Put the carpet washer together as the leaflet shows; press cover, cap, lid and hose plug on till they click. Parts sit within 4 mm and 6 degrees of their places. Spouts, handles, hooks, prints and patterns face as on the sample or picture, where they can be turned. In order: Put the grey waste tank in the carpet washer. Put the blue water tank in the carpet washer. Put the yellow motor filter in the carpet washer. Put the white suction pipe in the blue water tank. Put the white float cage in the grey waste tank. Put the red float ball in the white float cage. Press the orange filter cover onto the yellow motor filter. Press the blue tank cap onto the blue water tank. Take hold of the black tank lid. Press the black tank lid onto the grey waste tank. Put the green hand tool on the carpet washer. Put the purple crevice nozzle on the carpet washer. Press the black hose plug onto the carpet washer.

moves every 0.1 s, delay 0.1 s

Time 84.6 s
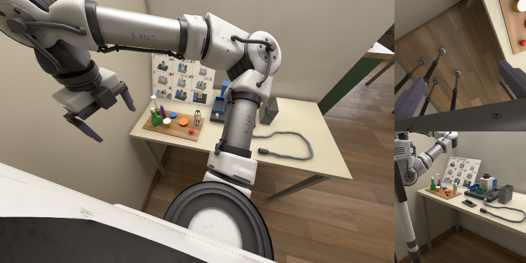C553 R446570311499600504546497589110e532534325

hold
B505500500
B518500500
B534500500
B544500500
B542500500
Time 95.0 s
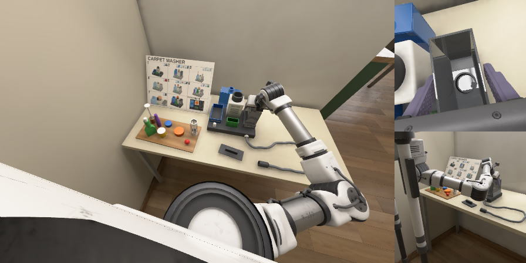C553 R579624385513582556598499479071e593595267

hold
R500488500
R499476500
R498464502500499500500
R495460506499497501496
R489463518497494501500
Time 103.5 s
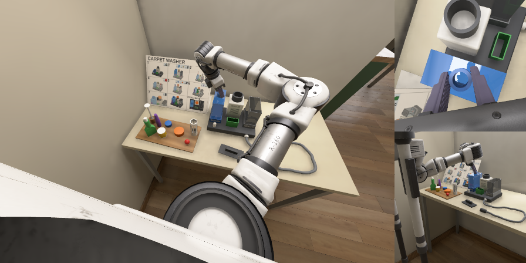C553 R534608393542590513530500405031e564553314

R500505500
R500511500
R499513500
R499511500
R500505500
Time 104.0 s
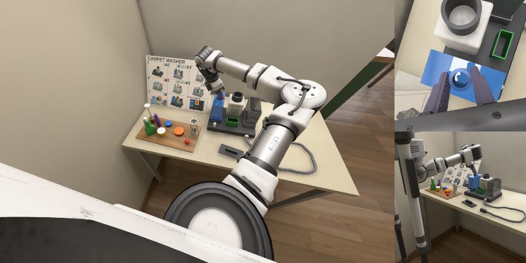C553 R533612393542590513530500405031e564554315

hold
hold
R500500500
R500500500500500500513
hold
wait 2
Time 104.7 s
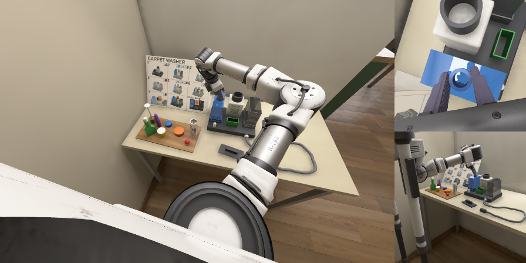C553 R533613393542590513530500405038e565555315

hold
hold
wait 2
R500490500
R499481499500499500500
R492479497500496499500
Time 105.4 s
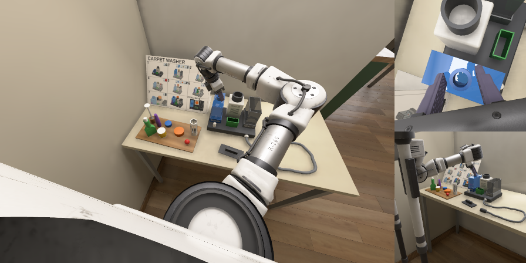C553 R533610393542590513530500405044e564553314

R483486493500492499504
R471496489501487499500
R463504485501483499506
R460508484501481498500
R462510484501481498509
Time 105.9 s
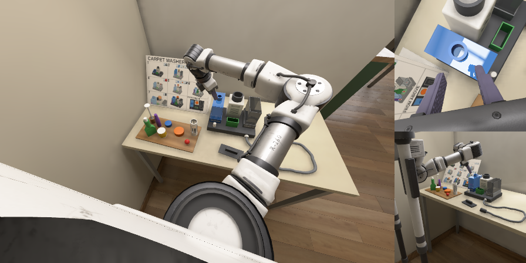C553 R519608387539589524552500415044e564551314

R466511486501481499500
R468510488501480499500
R470509489501480499500
R471509489501480499504
R472508490501480499500
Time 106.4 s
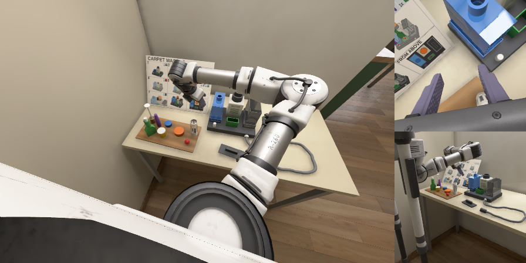C553 R504612381532587537576500435057e563551315

R473508490501480499500
R474508490502480499500
R474508490502480500504
R473508490502480500500
R473508490502480500500
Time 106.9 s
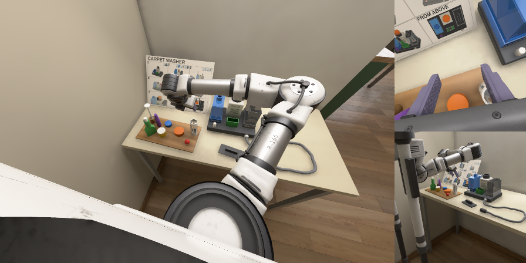C553 R490616376518586548594500466061e563553316

R472508489502480500500
R471508488501480500503
R469509487501480500500
R468510487502480500500
R465511485502480500500
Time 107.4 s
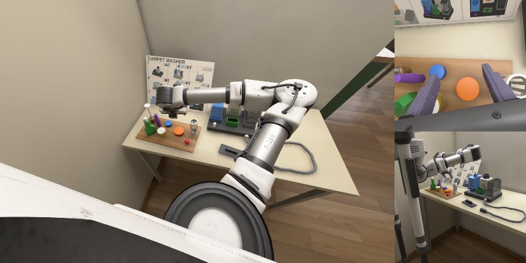C553 R475621370500584554600500501064e562556317

R463512484502481500500
R460515483502481501500
R461518483502482501500
R470520486501485501500
R481518491501489501500
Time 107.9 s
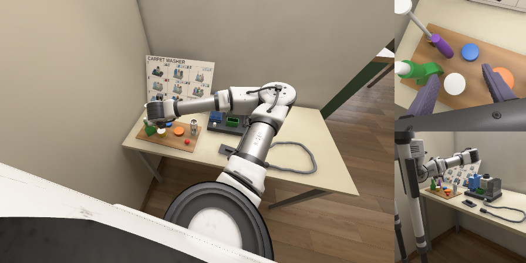C553 R454629361480582553593500536064e554563324

R491511496
R497504499500498500500
hold
hold
R501511500500501500506
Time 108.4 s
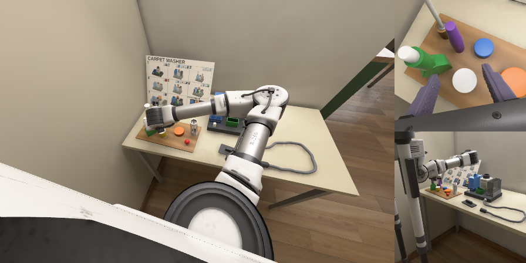C553 R452632360477582552591500541064e554565325

R502522500
R501526500
R501522500
R500513500
hold
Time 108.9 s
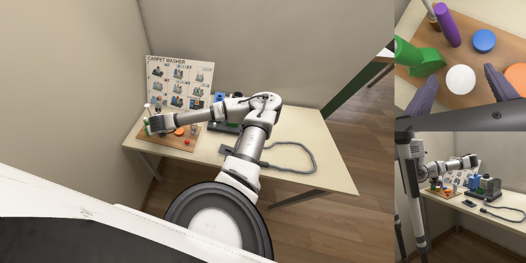C553 R453642360477582553592500540070e553571326

hold
R500500500500500500470
hold
hold
hold
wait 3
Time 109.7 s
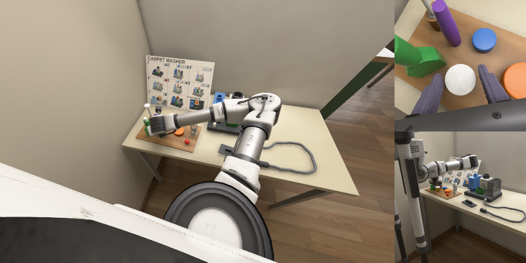C553 R453642360477582553592500540043e553572326

hold
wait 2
R500490500e501491499
R502478500500502500500e502482498
R507464502500504500500e504476495
R513457504500506500500e509473491
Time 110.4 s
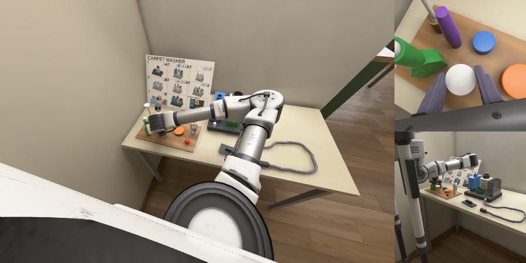C553 R453638360478582553592500539043e553568325

R522456508500508500500e516471485
R530458511500509500500e519475481
R538462514500510500500e524477476
R543467515500511500500e525482474
R547473516500513500500
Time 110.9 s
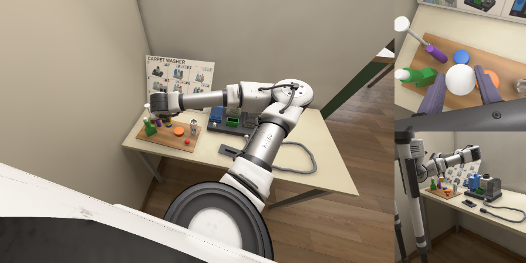C553 R465617365485582556597500526043e562555317

R549476518500514500500
R551479518500515500500
R551482518500515500500
R552484518500516499500
R553484518500516499500
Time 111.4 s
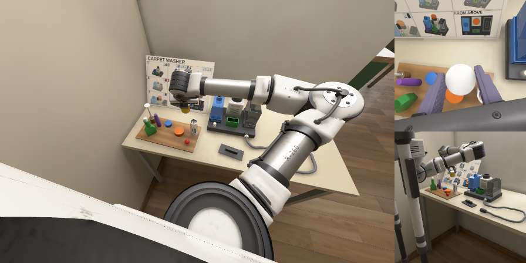C553 R490605374499582557600501501043e573550304

R553484518500516500500
R553484518500516500500
R552485517500516500500
R552484517500515500500
R553484517500513500500
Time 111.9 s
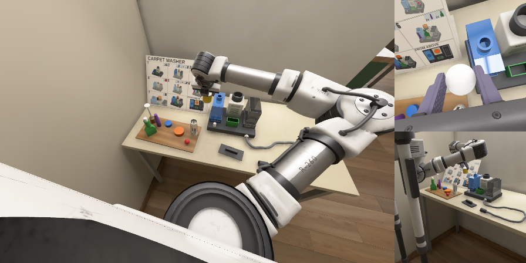C553 R520596384516582555596500471043e580546293

R552485518500512499500
R552486518501511499500
R552489518501510500500
R549496516500509500500
R542504514500508500500
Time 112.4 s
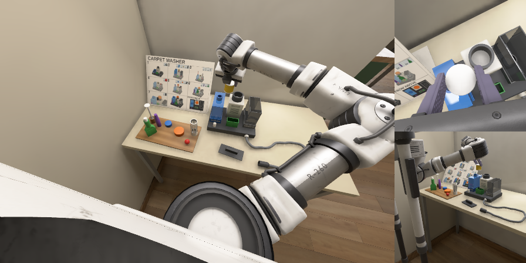C553 R545590392526582551589500454043e582545289

R528512509500506499500
R515515505501504499500
R506511502
R502505501
hold
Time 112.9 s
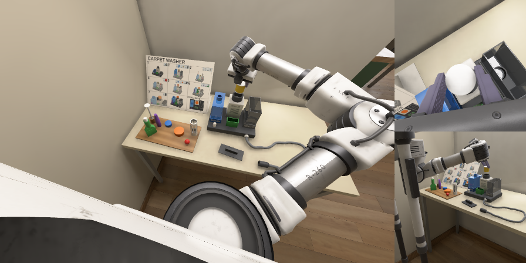C553 R558594396531582548584500446043e583549289

hold
hold
R500506500
R500511500
R500512500
R499509500
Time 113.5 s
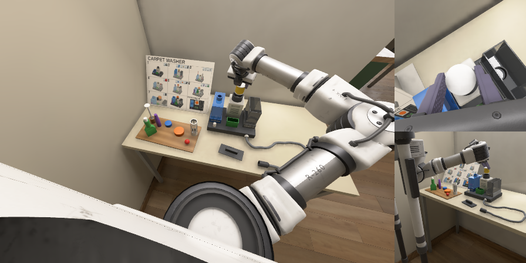C553 R558597396532582548584500445043e583550289

R499507500
R500508500
R500512500
R500516500
R500517500
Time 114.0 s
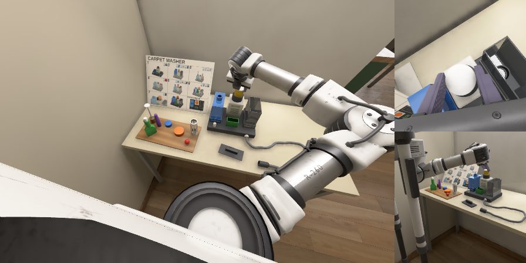C553 R558603396531582548584500446043e584553290

R500514500
R500508500
hold
R500501500499500501500
hold
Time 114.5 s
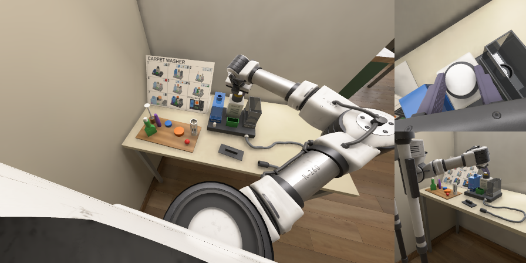C553 R558607396532581549584500446043e585555290

hold
R500501500500500500510
hold
hold
hold
hold
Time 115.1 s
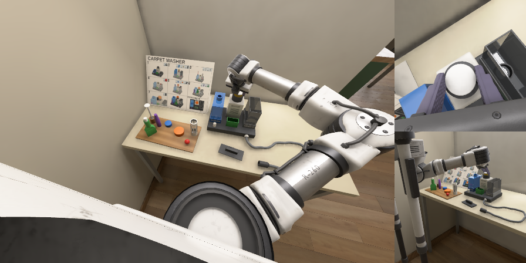C553 R558607396531582548584500446051e584555290

hold
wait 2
R500491500
R498482500
R489479499499499500500
R477483498498497501500
